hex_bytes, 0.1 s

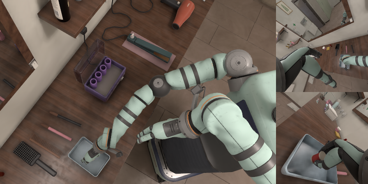R -47 1129 83, -2 100 3, -80 0 -60, 23, tips 13 22 104, 18 58 105, 4 57 106. L 145 634 112, 0 100 0, 96 0 27, 81, tips 13 10 103, 18 -89 104, 3 -89 105. Camera 1985, 14 93 34, 99 -15 0

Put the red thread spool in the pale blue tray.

7FE7FF843800800800E81800800800800800800800800800800800800800800800000800800800800800800800800800
